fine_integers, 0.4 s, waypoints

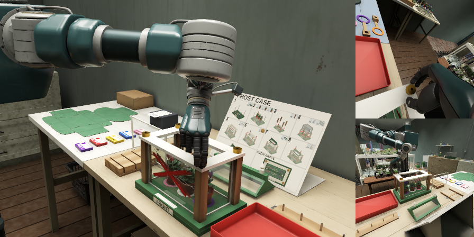R 396 -301 215, 1 0 -100, -73 -68 0, 31, tips 15 24 125, 23 70 125, 7 70 126, -10 41 65, -22 40 58. Base. Camera -129 -849 565, 60 74 -30, 78 -63 1
39566,-30121,21453,-28795,12550,-113,3100,1461,2390,12457,2348,6988,12496,665,6991,12560,-990,4130,6473,-2169,3972,5831,0,0,0

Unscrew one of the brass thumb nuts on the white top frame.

39558,-30220,21445,-20116,24077,-137,3098,1493,2438,12437,2343,6909,12492,663,6977,12566,-990,4030,6573,-2130,3873,5971,7,2,-1
